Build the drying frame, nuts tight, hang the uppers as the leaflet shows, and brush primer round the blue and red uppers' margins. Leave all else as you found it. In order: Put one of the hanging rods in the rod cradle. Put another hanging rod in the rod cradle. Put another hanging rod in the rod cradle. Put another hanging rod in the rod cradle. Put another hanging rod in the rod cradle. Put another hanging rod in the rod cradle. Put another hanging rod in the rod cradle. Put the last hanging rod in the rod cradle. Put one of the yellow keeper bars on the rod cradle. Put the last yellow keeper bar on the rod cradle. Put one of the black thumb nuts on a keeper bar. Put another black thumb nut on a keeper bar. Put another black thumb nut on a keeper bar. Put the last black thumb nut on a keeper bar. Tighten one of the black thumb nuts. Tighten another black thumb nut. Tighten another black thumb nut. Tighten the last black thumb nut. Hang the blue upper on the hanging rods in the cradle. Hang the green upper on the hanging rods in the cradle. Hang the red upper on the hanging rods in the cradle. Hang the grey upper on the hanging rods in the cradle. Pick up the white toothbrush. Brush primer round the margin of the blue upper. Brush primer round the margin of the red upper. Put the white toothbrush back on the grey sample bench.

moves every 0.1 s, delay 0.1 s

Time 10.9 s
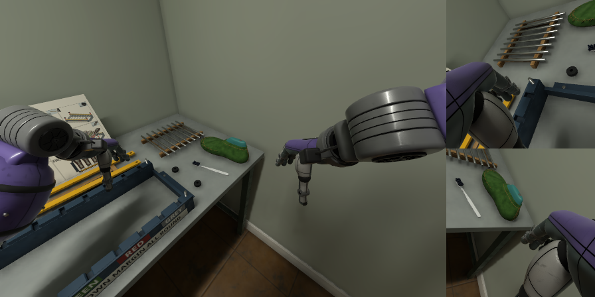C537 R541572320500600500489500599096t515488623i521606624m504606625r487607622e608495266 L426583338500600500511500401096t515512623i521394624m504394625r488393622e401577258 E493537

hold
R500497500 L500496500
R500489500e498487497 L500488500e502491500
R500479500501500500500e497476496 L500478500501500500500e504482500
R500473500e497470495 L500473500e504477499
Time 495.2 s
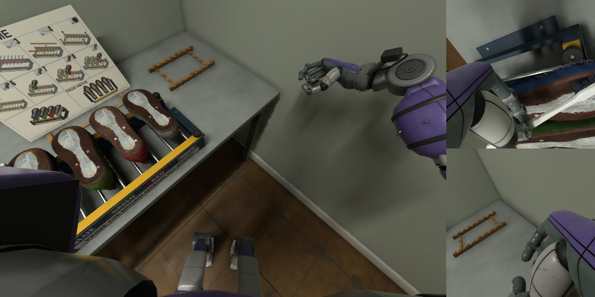C563 R559589351418557496498505600013t517527607i517567608m506544574r490540566e609570255 L371593276567527569484415549000t514463624i520448625m504447625r487446622e387549201 E506563

L525498482e517498475
L528498484e518499476
L528499484
L527500483
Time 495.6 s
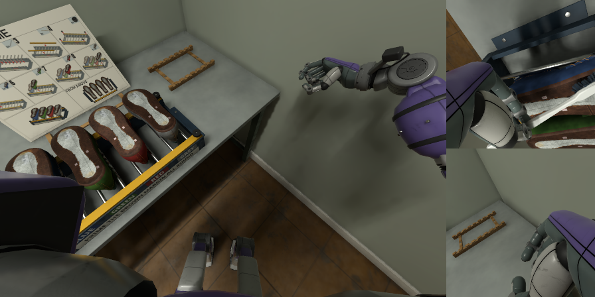C563 R559588351418557496499505600013t517527607i517567608m506544574r490540566e609569255 L382591268567527569484414549000t514462624i520448625m504447625r487446622e394548190 E506563

L527500482t505465481i499520489m500510494r501505498
L526499480
L524498478
L521497477m502508495
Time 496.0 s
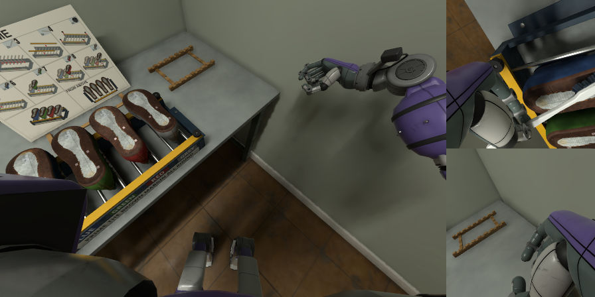C563 R559589351418557496498505600013t517527607i517567608m506544574r490540566e609570255 L394591260567527569484415549000t514463624i520449625m502447625r487446622e404548181 E506563

L522497476
L522497478
L520497483
L517498488m501510495
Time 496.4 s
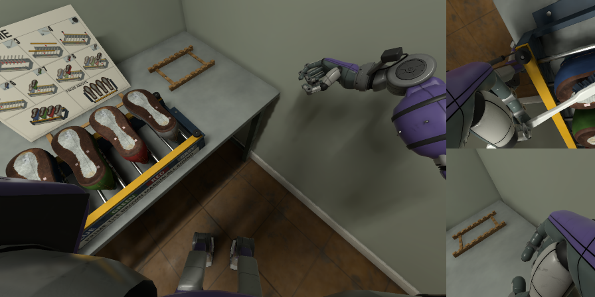C563 R559589351418557496498505600013t517527607i517567608m506544574r490540566e609570255 L403590250567527569484415549000t514462624i520448625m504447625r487446622e415545172 E506563

L514499493
L513500496
L513500498
L514497499
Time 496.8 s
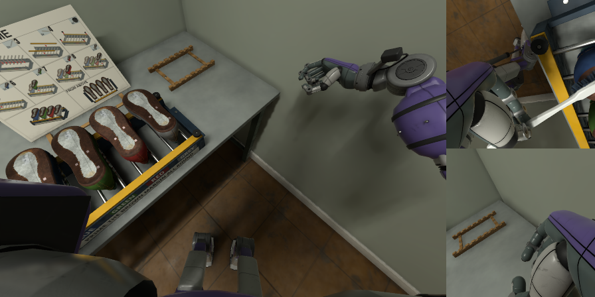C563 R559589351418557496498505600013t517527607i517567608m506544574r490540566e609570255 L409589247567527569484415549000t514462624i520448625m503447625r487446622e421544169 E506563

L510483499
L505471499e504494497
L501478499e503499498
Le501502500
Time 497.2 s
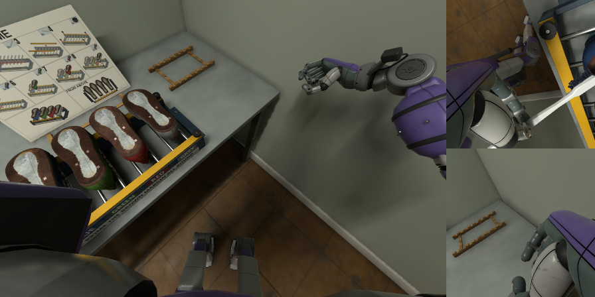C563 R559589351418557496498505600013t517527607i517567608m506544574r490540566e609570255 L414583246567527569484415550000t515462623i520447625m503447625r488448621e424542167 E506563

Lt504466482i498523488
hold
L497499502
L485498514i497520490
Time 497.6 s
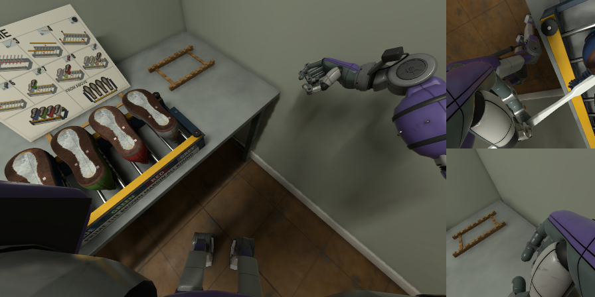C563 R559588351418557496499505600013t517527607i517567608m506544574r490540566e609569255 L414580246567527569483415550000t516462624i522447625m503448625r488448621e424542167 E506563

L472496527e465517520
L465499533e460522527
L465502533
L466503533
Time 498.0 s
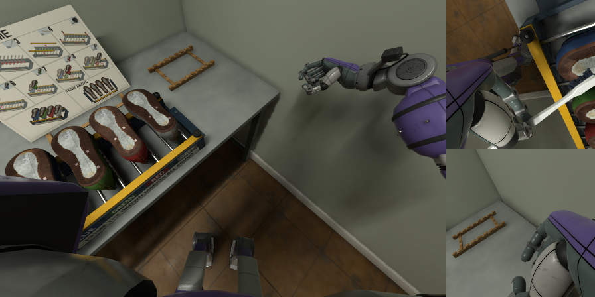C563 R559588351418557496498505600013t517527607i517567608m506544574r490540566e609570255 L404580255568527569483415549000t516462624i523447625m504448625r488448621e412547174 E506563

L466503533
L465504533
L466504533
L466504533
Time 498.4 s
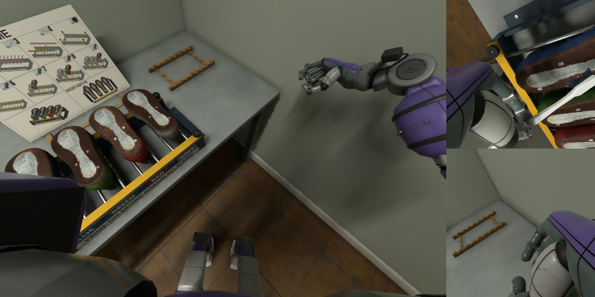C563 R559588351418557496498505600013t517527607i517567608m506544574r490540566e609569255 L389581269568527568483415550000t516462624i523447625m504448625r488448621e396547188 E506563

L465504533
L466504532
L466504533
L470507529
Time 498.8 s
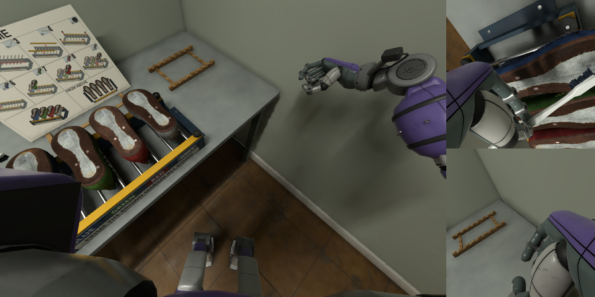C563 R559588351418557496498505600013t517527607i517567608m506544574r490540566e609569255 L374583284568527568483415550000t516462624i523447625m504448625r488448621e384546205 E506563

L477511521
L491516507
L503521495
L509520488
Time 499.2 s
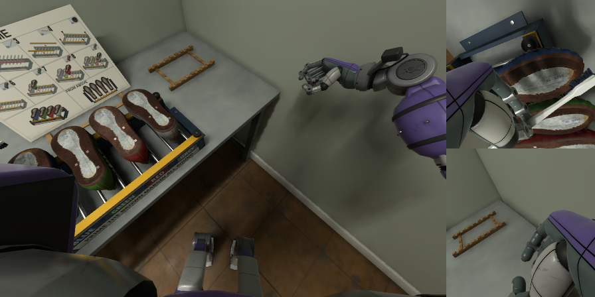C563 R559588351418557496499505600013t517527607i517567608m506544574r490540566e609569255 L365587292568527568483415550000t516462624i523447625m504448625r488448621e379545217 E506563

L510516489
L510511497
L511506505
L513502507
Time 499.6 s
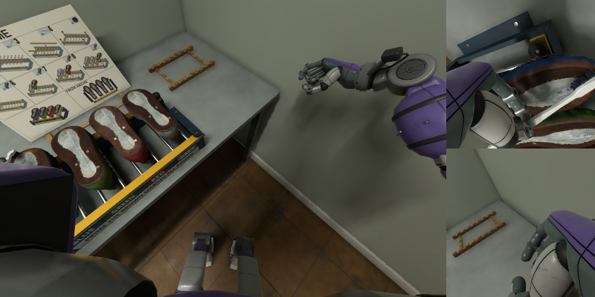C563 R559588351418557496498505600013t517527607i517567608m506544574r490540566e609569255 L369594289567527569483415549000t516462624i523448625m504447625r488447622e381548213 E506563

L517499504
L521497500t503466482m501510494r501506497
L524496496500500499500
L524496493
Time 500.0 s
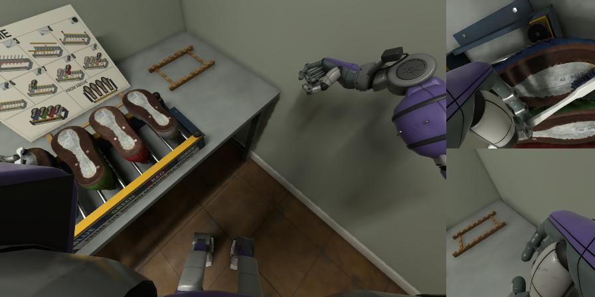C563 R559588351418557496498505600013t517527607i517567608m506544574r490540566e609570255 L376594291567527569484415549000t516462624i523448625m503447625r488446622e383549210 E506563

L525497489
L524497484e512497476
L523497480e514496474
L520498476e516501476
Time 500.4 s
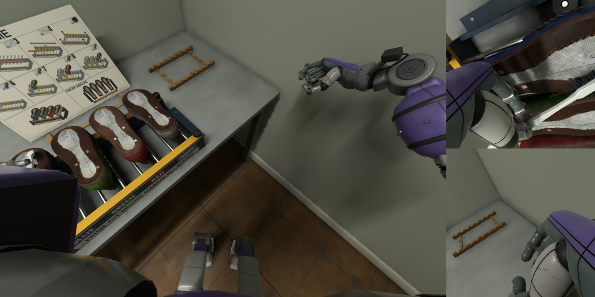C563 R559588351418557496498505600013t517527607i517567608m506544574r490540566e609569255 L386593286567527569483414549000t516462624i523448625m503447625r488447621e387549201 E506563

L518498475e518502476
L518499473e519500476
L518500473
L519500475e524509479
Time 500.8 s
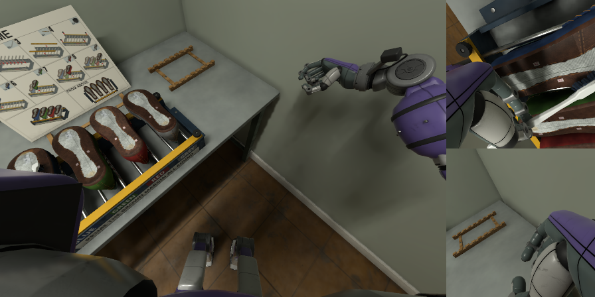C563 R559589351418557496498505600013t517527607i517567608m506544574r490540566e609570256 L395592276567527569483414549000t515462624i523448625m503447625r488447621e395550190 E506563

L522499476e527513480
L524498479
L525497479
L523496479
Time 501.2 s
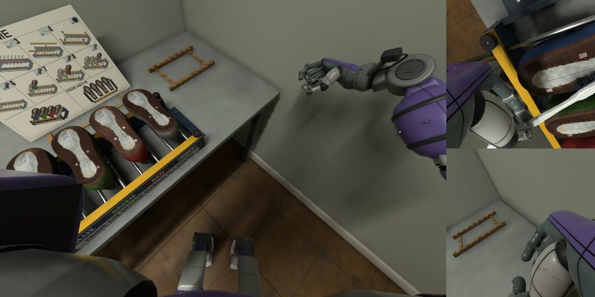C563 R559589351418557496498506600013t517527607i517567608m506544574r490540566e609570255 L404591265567527569483414549000t515462624i523448625m503447625r488446621e407553180 E506563

L521497478
L516498480
L511498483
L507498486
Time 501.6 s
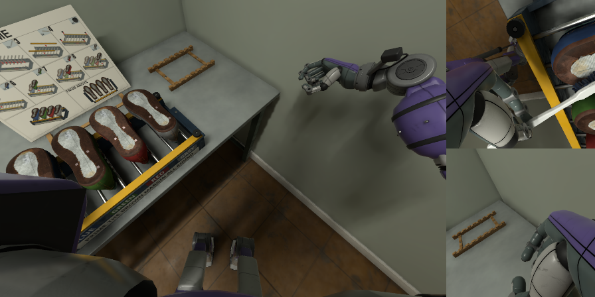C563 R559589351418557496498505600013t517527607i517567608m506544574r490540566e609570255 L412590257567527569483415549000t515462624i523448625m503447625r488446621e417550173 E506563

L504499487
L501499486
L500496486
L501483490
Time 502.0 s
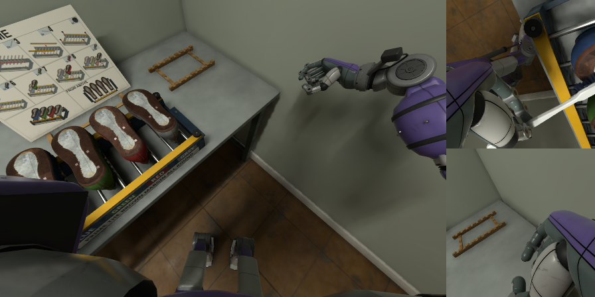C563 R559589351418557496498505600013t517527607i517567608m506544574r490540566e609570255 L414589251567526569483414549000t515462624i523448625m503447625r488446621e422548169 E506563

L502472495
L502478498i496521489
hold
hold
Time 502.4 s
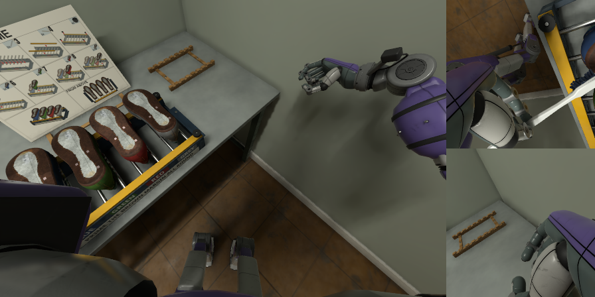C563 R559589351418557496498505600013t517527607i517567608m506544574r490540566e609570255 L415581248567527569483415550000t516462624i523448625m503448624r488448621e424543167 E506563

hold
L485497514e480506510
L470495527e461506520
L463498534
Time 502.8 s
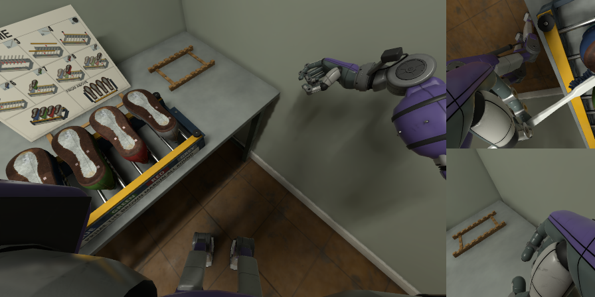C563 R558589351418557496498505600013t517527607i517567608m506544574r490540566e609570256 L413580250567526569483415549000t516462624i522448625m503448624r488449621e421543169 E506563

L463502533
L464504532
L465504532
L464504533i497522488r500503499
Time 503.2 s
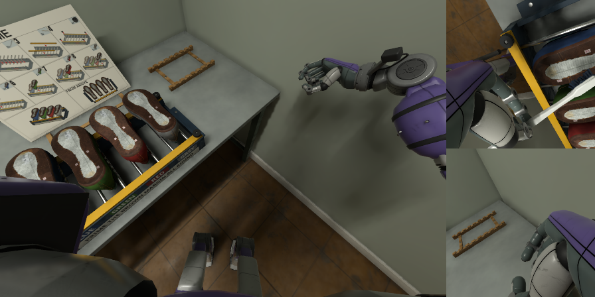C563 R559588351418557496498505600013t517527607i517567608m506544574r490540566e609570255 L397580264568526569483415550000t516462624i522448625m503448624r488449621e402544181 E506563

L464504533
L464503532
L465503531
L465504532
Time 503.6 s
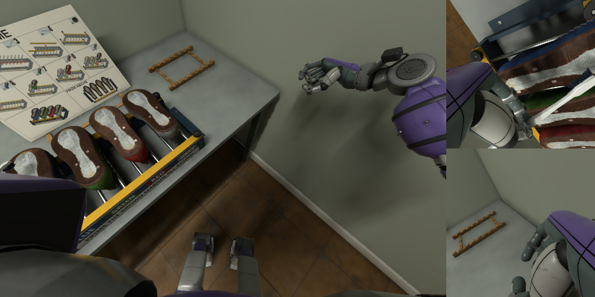C563 R559588351418557496499505600013t517527607i517567608m506544574r490540566e609569255 L382582278568526569483415549000t516462624i521447625m503448624r488449621e389544196 E506563

L465505532
L470507527
L477510520
L491516507
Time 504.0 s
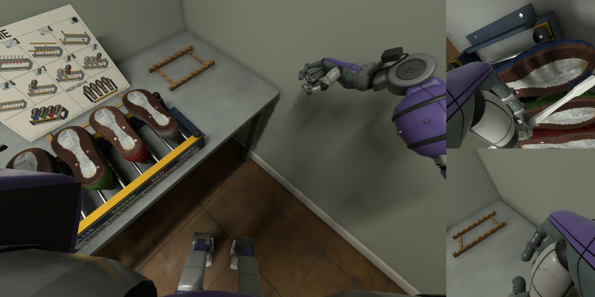C563 R559588351418557496499505600013t517527607i517567608m506544574r490540566e609569255 L367584291568526569483415549000t516462624i521447625m503448624r487449621e380543214 E506563

L502521495
L509521488
L510517488
L510511497
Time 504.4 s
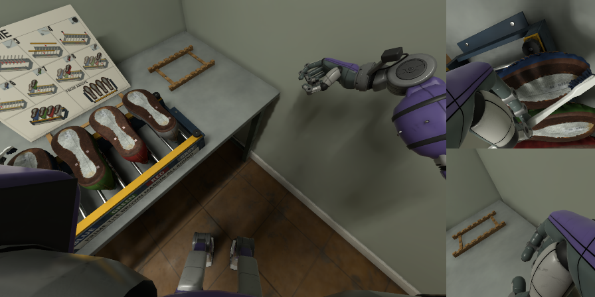C563 R559588351418557496498505600013t517527607i517567608m506544574r490540566e609570255 L366592291568526569483415549000t516462624i521447625m503448624r487449621e380545215 E506563

L510505505
L513501507r501505497
L516499504
L519498500
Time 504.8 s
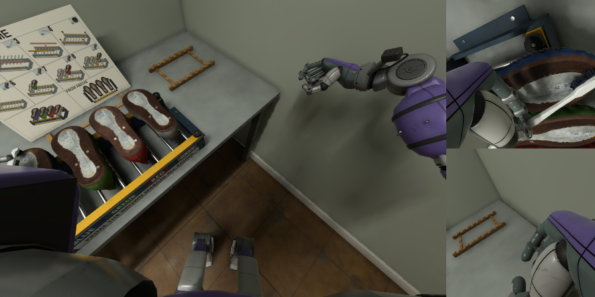C563 R559588351418557496498505600013t517527607i517567608m506544574r490540566e609570255 L371595291567526569483415549000t515462624i521448625m503448624r487447621e381546213 E506563

L519494497e505496486
L512481496
L505471497
L502475498t503466482r500503499
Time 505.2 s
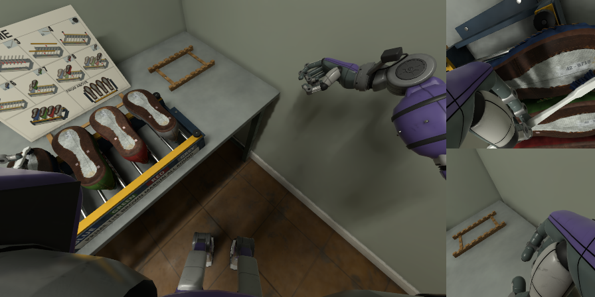C563 R559589351418557496498505600013t517527607i517567608m506544574r490540566e609570256 L378591291567527569483415549000t515462624i521448625m503448624r488448620e383545208 E506563

L503486497
L516490486
L529490474e520510468
L532496471e525516466
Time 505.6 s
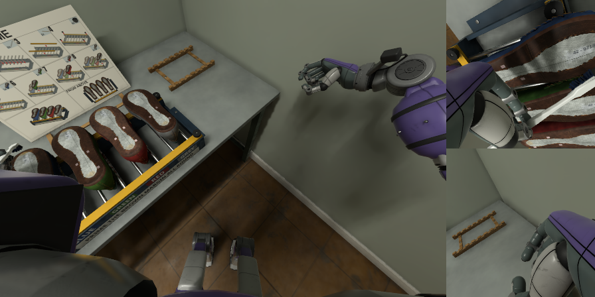C563 R559589351418557496498506600013t517527607i517567608m506544574r490540566e609570255 L381583288567527569483415550000t515462624i521448625m503448624r487448621e385544203 E506563

L527505476e522514474
L519514483
L512520488
L509520489
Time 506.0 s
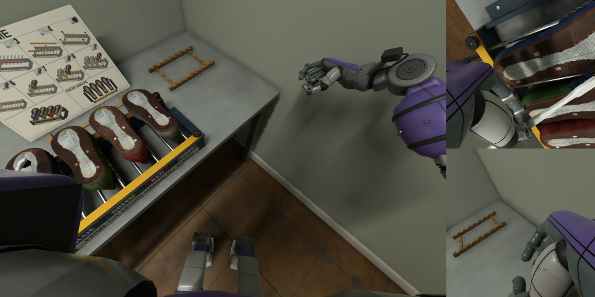C563 R559588351418557496499505600013t517527607i517567608m506544574r490540566e609569255 L393584277567527569483415549000t515462624i521448625m503448624r487448621e394549192 E506563

L510516487
L511510486
L512505486
L515502483
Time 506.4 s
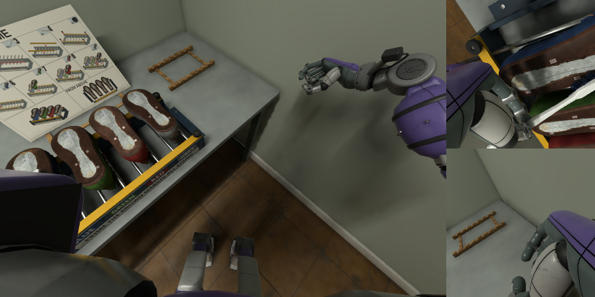C563 R559588351418557496498505600013t517527607i517567608m506544574r490540566e609569255 L397591272567526569483415549000t515462624i521448625m503448624r487447621e399551187 E506563

L519499480i498522488m502510495r501505498
L521497480
L522497480
L521497480
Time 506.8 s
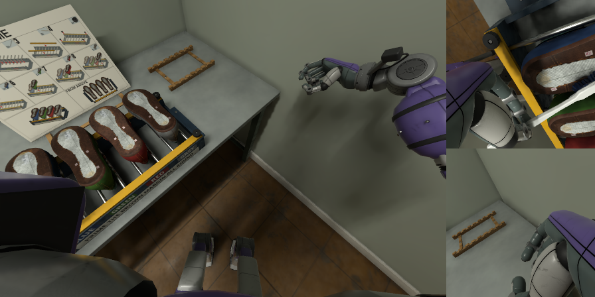C563 R559588351418557496498505600013t517527607i517567608m506544574r490540566e609569255 L405591264567527569483415549000t515462624i521448625m505447625r487446621e407550179 E506563

L518497480
L514497482r501507497
L509498485
L505499487
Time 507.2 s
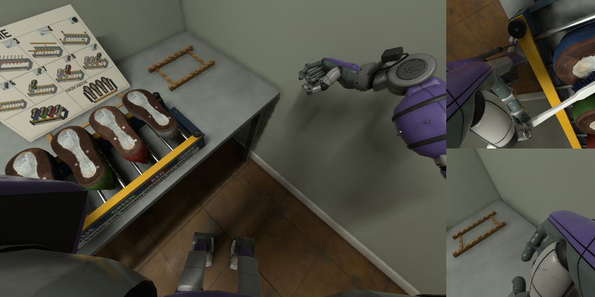C563 R559588351418557496498505600013t517527607i517567608m506544574r490540566e609569255 L412590256567527569483415549000t515462624i520448625m505447625r487447621e416548172 E506563

L503499488
L502499487
L501497487
L500484490500500500500
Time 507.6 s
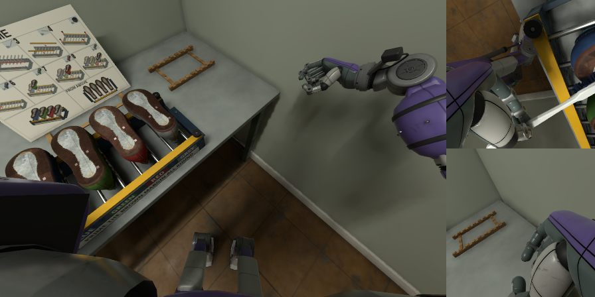C563 R559588351418557496498505600013t517527607i517567608m506544574r490540566e609569255 L414589250567526569483415549000t515462624i520448625m505447625r487447621e422546169 E506563

L501472495
L502478498
L501491500m500508496
hold
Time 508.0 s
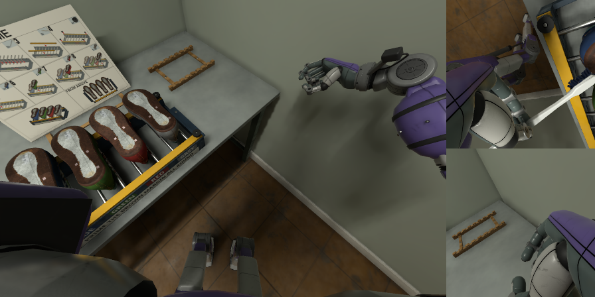C563 R559588351418557496498505600013t517527607i517567608m506544574r490540566e609569255 L415581248567527569484415549000t516462624i520448625m505448624r487450620e423541167 E506563

hold
L496495496e501502500
L492490492e501497499
L490487490
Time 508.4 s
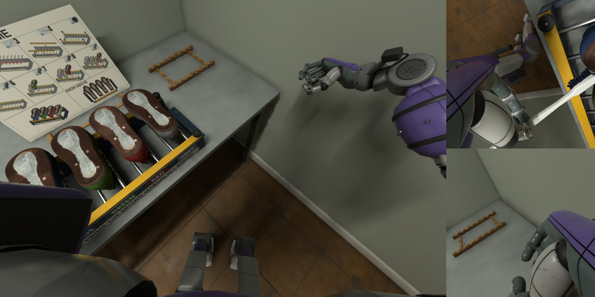C563 R559588351418557496498505600013t517527607i517567608m506544574r490540566e609569255 L414580247567526569483415549000t516462624i520448625m505448624r487450620e424541167 E506563

L491489491
L494493494
hold
hold
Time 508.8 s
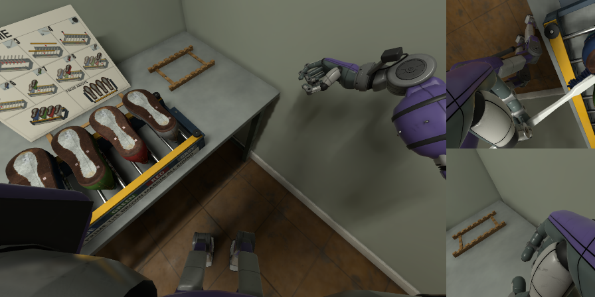C563 R559588351418557496498505600013t517527607i517567608m506544574r490540566e609570255 L410575244567526569483415549000t516462624i520448625m505448624r487450620e424538166 E506563

hold
B499501500
B497505500
B494510500
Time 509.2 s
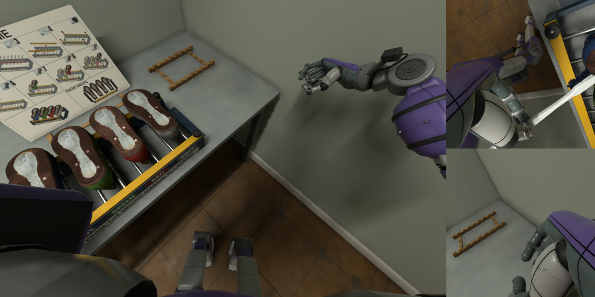C563 R558589351418557496498505600013t517527607i517567608m506544574r490540566e609570255 L410575243567526569483415549000t516462624i520448625m505448624r487450620e424538166 E506563

B491515500
B488520500
B486524500
B483529501
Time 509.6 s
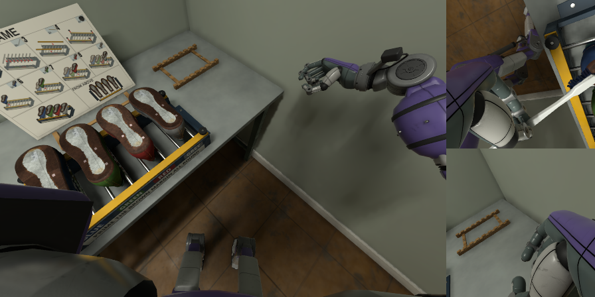C563 R558589351418557496498505600013t517527607i517567608m506544574r490540566e609570255 L410575244567526569483415549000t516462624i520448625m505448624r487450620e424538166 E506563

B481532501
B480534500
B479535500
B478537500
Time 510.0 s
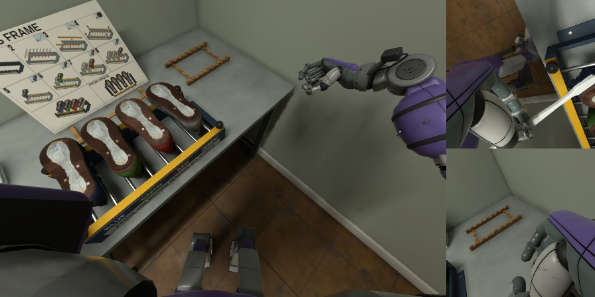C563 R559588351418557496498505600013t517527607i517567608m506544574r490540566e609570256 L410576244567526569483415549000t516462624i520448625m505448624r487450620e424538167 E506563

B478537501
B478537500
Lt502465482r501503499 B478536500
B480534500
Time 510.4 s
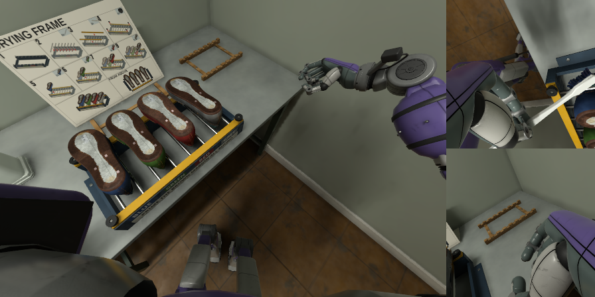C563 R559588351418557496498505600013t517527607i517567608m506544574r490540566e609570255 L410575244567526569483415549000t516462624i520448625m505448624r487450620e424538166 E506563

B481532501
B483528501
B486524500
B488520500
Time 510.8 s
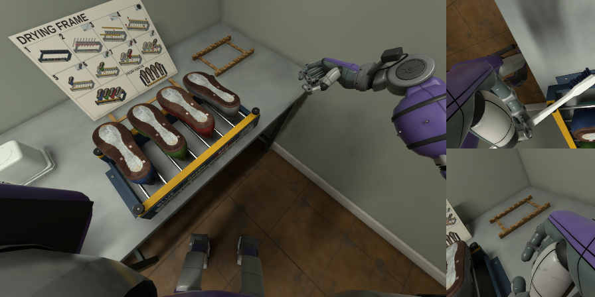C563 R559588351418558496499505600013t517527607i517567608m506544574r490540566e609570255 L410576244567526569483415549000t516462624i520448625m505448624r487449621e424538167 E506563

B491516500
B494510500
B497505500
hold
